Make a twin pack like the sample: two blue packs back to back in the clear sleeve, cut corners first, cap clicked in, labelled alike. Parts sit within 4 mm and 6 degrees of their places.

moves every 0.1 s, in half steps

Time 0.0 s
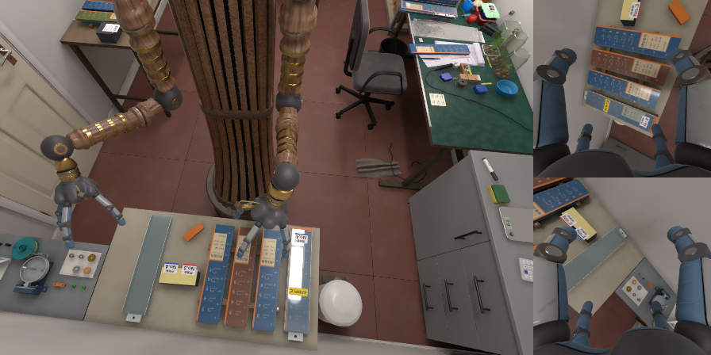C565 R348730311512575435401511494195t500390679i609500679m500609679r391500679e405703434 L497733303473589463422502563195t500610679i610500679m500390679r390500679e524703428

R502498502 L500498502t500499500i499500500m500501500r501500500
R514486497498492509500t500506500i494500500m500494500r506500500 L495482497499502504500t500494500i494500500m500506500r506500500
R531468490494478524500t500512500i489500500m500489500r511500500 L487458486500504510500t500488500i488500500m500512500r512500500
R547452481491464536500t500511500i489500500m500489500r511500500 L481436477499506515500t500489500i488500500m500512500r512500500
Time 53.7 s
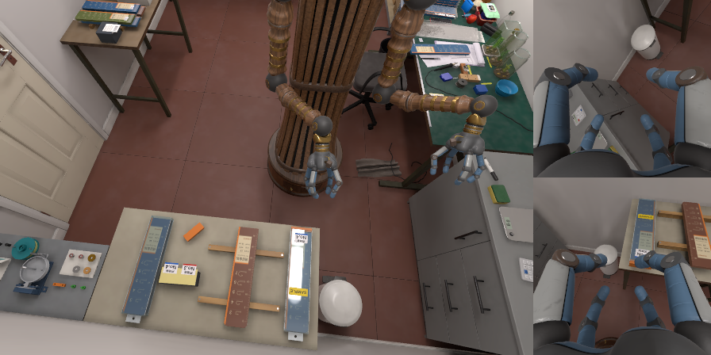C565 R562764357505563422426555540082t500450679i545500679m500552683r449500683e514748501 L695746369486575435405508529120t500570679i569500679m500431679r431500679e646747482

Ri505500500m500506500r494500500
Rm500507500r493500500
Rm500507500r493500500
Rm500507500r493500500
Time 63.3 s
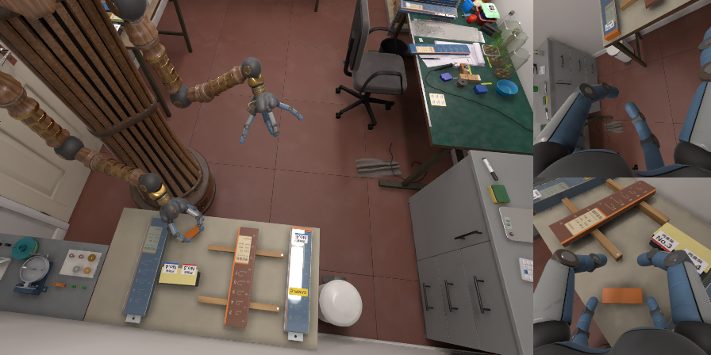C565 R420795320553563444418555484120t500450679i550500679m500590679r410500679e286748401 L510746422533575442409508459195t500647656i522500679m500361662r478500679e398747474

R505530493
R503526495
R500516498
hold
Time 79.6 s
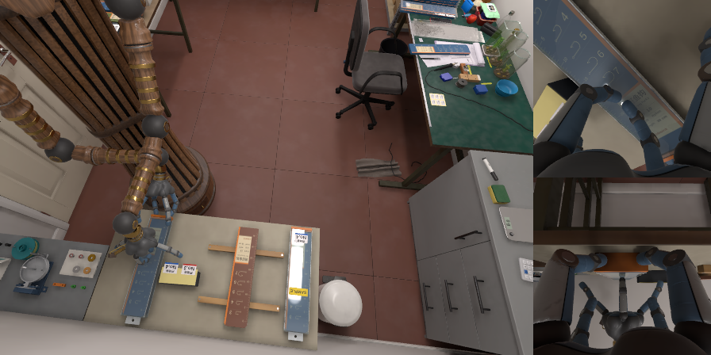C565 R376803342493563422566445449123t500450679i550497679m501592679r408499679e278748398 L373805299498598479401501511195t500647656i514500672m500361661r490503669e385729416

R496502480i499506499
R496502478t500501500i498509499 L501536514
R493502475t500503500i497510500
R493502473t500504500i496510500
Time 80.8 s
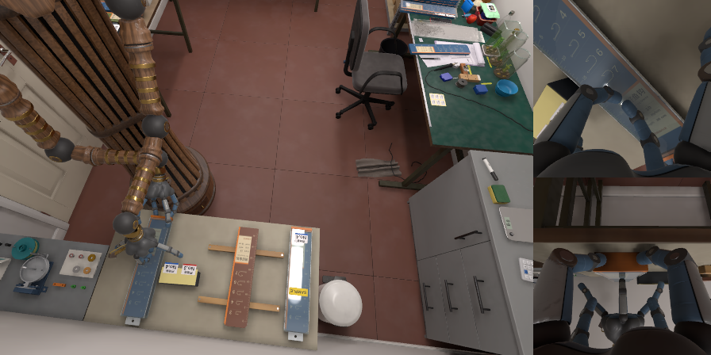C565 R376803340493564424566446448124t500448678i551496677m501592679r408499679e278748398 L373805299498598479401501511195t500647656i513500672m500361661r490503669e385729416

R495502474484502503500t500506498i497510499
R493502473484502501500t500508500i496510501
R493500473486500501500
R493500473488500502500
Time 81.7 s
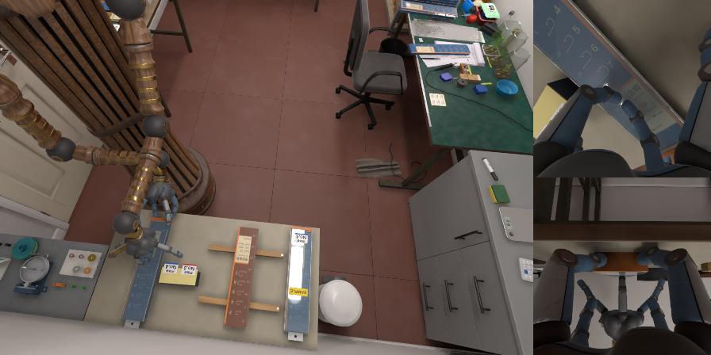C565 R376803338492559420566443451123t500449679i551497678m501592679r408499679e279748399 L373805299498598479401501511195t500647656i513499672m500361661r490503669e385729416

R499500525494502501500
R504502550500500500500t500497501i498500501
R507502566504500499500i501495501
R504516552508500498500
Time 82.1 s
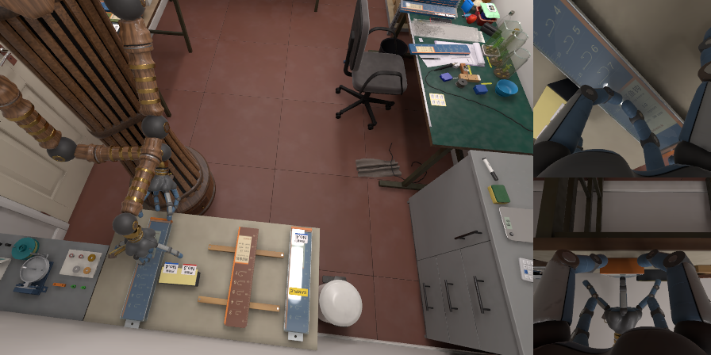C565 R377804349492560421566443450122t500451679i549500679m501592679r408499679e280748399 L373805298498598480401501511195t500647656i512499671m500361661r491503668e385729416

R502534530512500500500
R500546510514500499500
R500548500516500499500
R499550496516500499500
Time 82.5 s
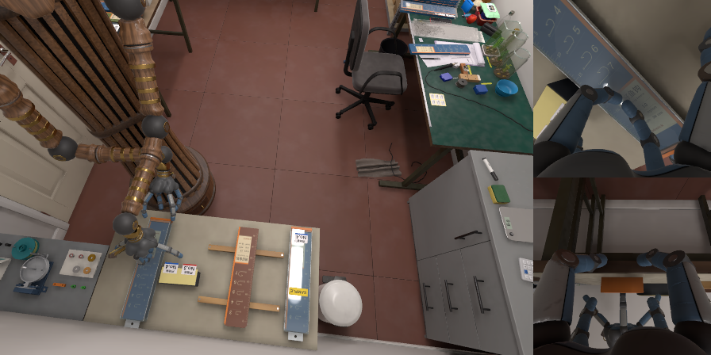C565 R377814351492568427566449445123t500450679i549500679m501592679r408499679e280748400 L373805298498598480401501511195t500647656i512499671m500361661r491503668e385729416

R499546496514500497500
R500526498508500498500
R500506500
hold
hold
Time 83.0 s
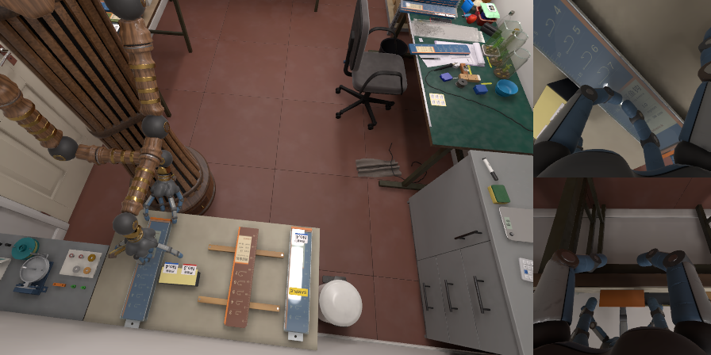C565 R377819351493572431565451442123t500450679i549500679m501592679r408499679e280748400 L373805299498598480401501511195t500647656i512499671m500361661r491503668e385729416

Rm499484502r516501502
hold
Rm500484501r516500501
Rm500484500r516500500
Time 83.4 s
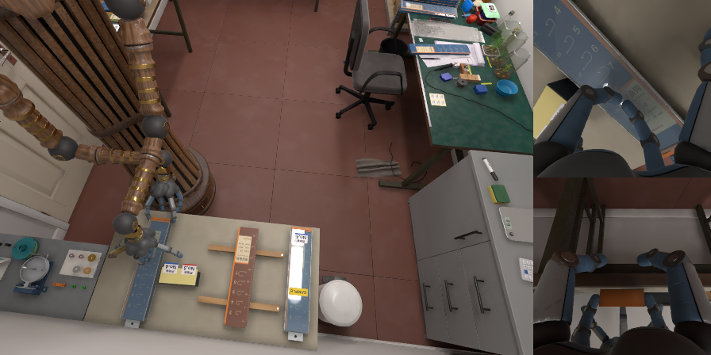C565 R377819351493572431565451442111t500450679i549500679m500581681r419500681e280748400 L373805299498598480401501511195t500647656i512499671m500361661r491503668e385729416

Rm500484500
Rm499486500r514501500
Rm498487500r512502500
Rm497488500
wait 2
R501504506
hold
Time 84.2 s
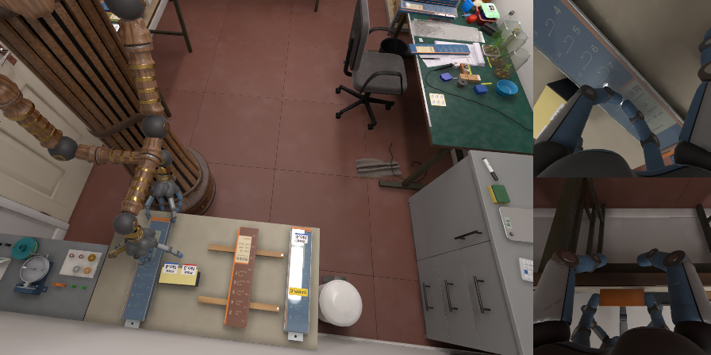C565 R377819351493572431565451442109t500450679i549500679m502578681r421499681e280748400 L373805299498598480401501511195t500647656i512499671m500361661r491503668e385729416

R502502508
R502502508
R502502508
R502502510
hold
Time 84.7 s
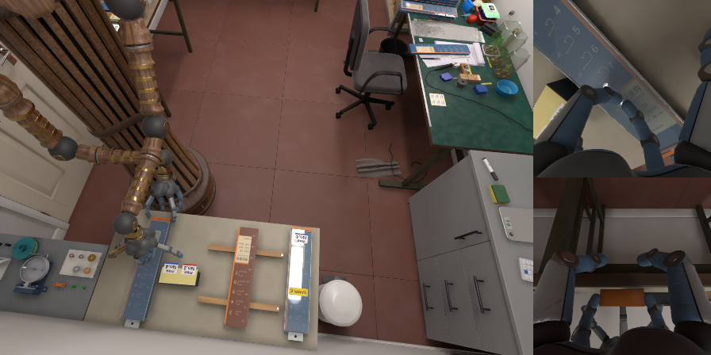C565 R377819351493572431565451442109t500450679i549500679m501579681r421499681e280748400 L373805299498598480401501511195t500647656i512499671m500361661r491503668e385729416

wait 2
R501502504m499494500r506501500
R500502502m500500501r500500501 L499530515
Rt500499500i501500500m500501500r499500500 L499504515506500499500
R500500500t500498500i502500500m500501500r499500500 L499474515
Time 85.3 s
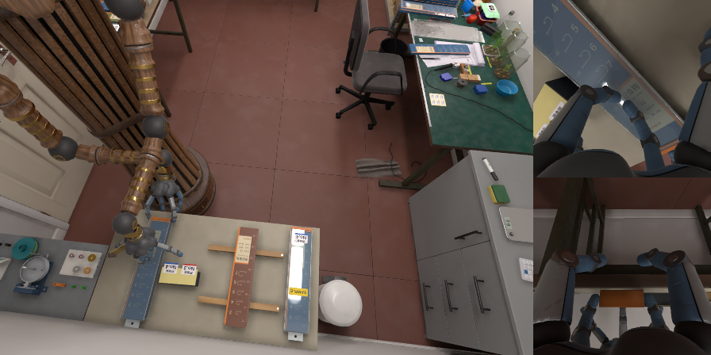C565 R377820352493572431565451442112t500450679i550500679m501581681r418499681e280748400 L373804300498598482401501511195t500647656i516499675m500361661r486503671e385729416

R500500500t500497500i503500500m500502500r499500500 L500446508504500499500i509502505r492495505
R500498508t500496500i504500500m500503500r498501500 L503424504500500500500i507502504r495496504
R502496530t500488500i513500500m500511500r489501500 L522424506488500502500i504501502r497498503
R503494548t500478500i522500500m499517499r483501499 L545438510472500503500i500500501r498501503
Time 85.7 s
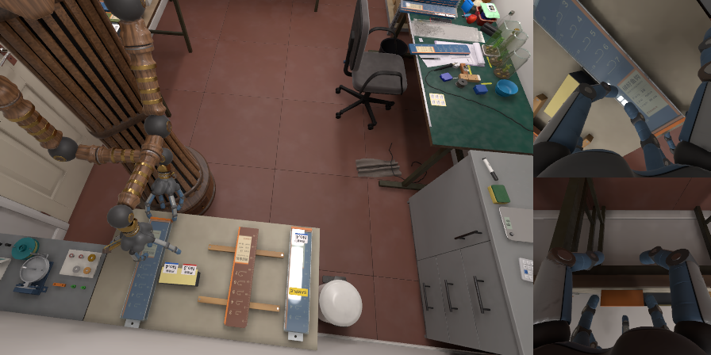C565 R377819355493572431565451442128t500440679i558500679m501588681r412499681e280748401 L376789300498597475401500511195t500647656i524500679m500361661r480499676e386731419

R496494554500496502500t500474499i527500499m499521498r480501498e497498493 L565462512456498504500r498501503
R485496550500492502500t500476499i526500499m499518498r482501498e482496483 L580486513446496504500i499500499
R457498533500484502500t500480499i522500499m500512498 L586508514442496505500
R433498513500476502500t500482500i520500500 L586522512440496506500
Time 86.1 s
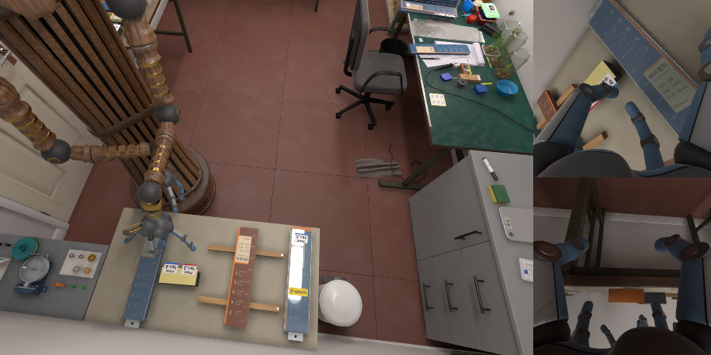C565 R371818364499572431571452449179t500410679i589500679m500609679r391500679e274747396 L393786301494580440400500509195t500647656i522500679m500361661r478500679e389742443

R416500500501472504500t500486501i518500500 L577530509444496505500
R412500497501468504500t500485501i517500500e398464424 L565532510452498503500
R409500495501468504500t500492501e394456429 L544522508469498500500
R411500495501468504500t500493499e393452452 L520508506
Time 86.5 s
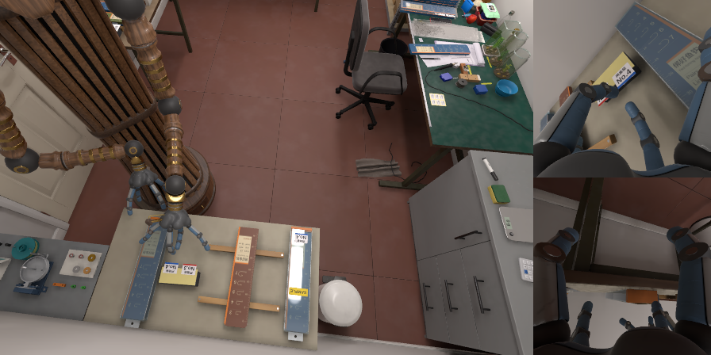C565 R352818364514573433583454467195t500393680i609500679m500609679r390500679e251739381 L405791301494560420400500508195t500647656i522500679m500361661r478500679e388746459

R411498495498468502500 L505500505496498501500
R410498497498468502500 L501500504498498500500
R412500497501468504500t500499500e421428430 L500500502
R414500496501470504500e423426442
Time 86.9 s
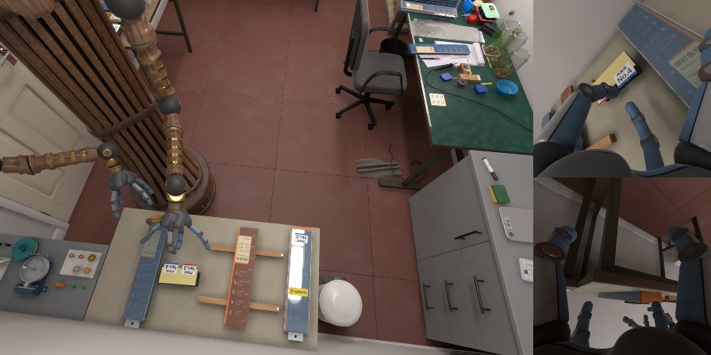C565 R335817363527573437589456486195t500390679i610500679m500609679r390500679e230725368 L405791302494559420400500507195t500647656i522500679m500361661r478500679e387746460

R422498497501472504500e423432472
R431498499501474504500e437438478
R458500502500484502500
R486498501
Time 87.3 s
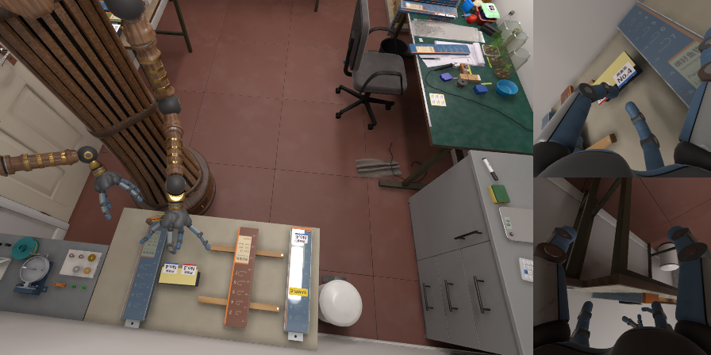C565 R321817363536574443591458503195t500390679i610500679m500609679r390500679e217712362 L405791302494559420400500507195t500647656i522500679m500361661r478500679e387746460

hold
R502500502
hold
hold
